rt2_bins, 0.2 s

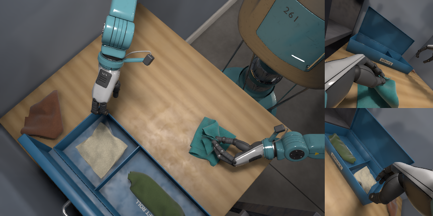R 605 -258 1022, 8 2 -100, 96 25 8, 41, tips 15 19 125, 21 74 125, 4 75 126. L 447 45 916, 14 -94 -32, -98 -17 7, 0, tips 16 -40 125, 22 -55 126, 4 -53 126. Base. Camera 682 18 1773, -22 -20 -96, -69 72 1

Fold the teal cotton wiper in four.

0 128 128 128 128 128 128 147 128 128 128 128 128 128 128 128 128 128 129 126 126 128 129 255 128 128 128 128 128 128 128 128 128 128 128 128
